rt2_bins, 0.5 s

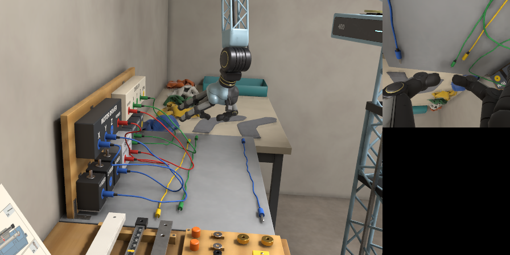R 526 -270 109, 12 -46 -88, 99 3 12, 23, tips 0 -24 158, 30 124 157, 0 22 160, -30 125 157. Base. Camera 880 1143 529, -18 -94 -30, -98 18 4

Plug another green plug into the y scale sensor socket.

0 122 112 107 123 137 60 216 128 128 128 128 128 128 128 128 128 128 128 128 128 128 128
